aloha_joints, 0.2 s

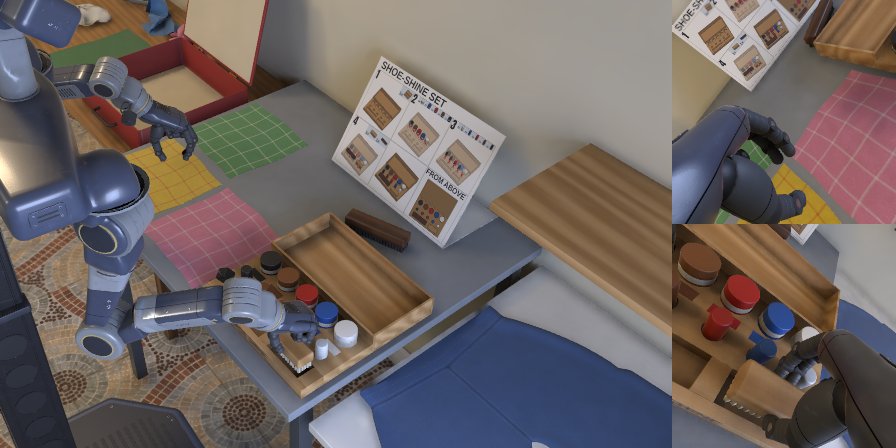R joints 51 -8 -6 122 26 -88 -44, 338 -332 72, 0 0 -100, 100 5 0, 35, tips 15 22 124, 24 71 126, 7 72 125, -10 43 55, -22 42 51. L joints 83 62 -94 136 49 -75 31, 363 193 183, 0 -1 -100, -94 33 0, 35, tips 15 -22 125, 24 -71 125, 6 -72 126, -10 -40 66, -22 -39 60. Torso joints 663. Base. Camera -196 -1164 1290, 45 59 -67, 82 -58 4
[1.451, 1.076, -1.633, 2.373, 0.852, -1.314, 0.534, 0.36, 0.015, -0.022, 0.125, 0.024, -0.071, 0.125, 0.006, -0.072, 0.126, -0.010, -0.040, 0.066, -0.022, -0.039, 0.060, 0.894, -0.142, -0.103, 2.130, 0.452, -1.534, -0.759, 0.36, 0.015, 0.022, 0.124, 0.024, 0.071, 0.126, 0.007, 0.072, 0.125, -0.010, 0.043, 0.055, -0.022, 0.042, 0.051, 0.663, 0.000, 0.000, 0.000]

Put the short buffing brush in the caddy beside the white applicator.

[1.451, 1.076, -1.633, 2.373, 0.852, -1.314, 0.534, 0.36, 0.015, -0.022, 0.125, 0.024, -0.071, 0.125, 0.007, -0.072, 0.126, -0.010, -0.040, 0.066, -0.021, -0.039, 0.059, 0.892, -0.153, -0.103, 2.121, 0.447, -1.515, -0.761, 0.21, 0.017, 0.042, 0.119, 0.023, 0.062, 0.123, 0.006, 0.062, 0.122, -0.010, 0.044, 0.055, -0.021, 0.042, 0.051, 0.664, 0.000, 0.000, 0.000]
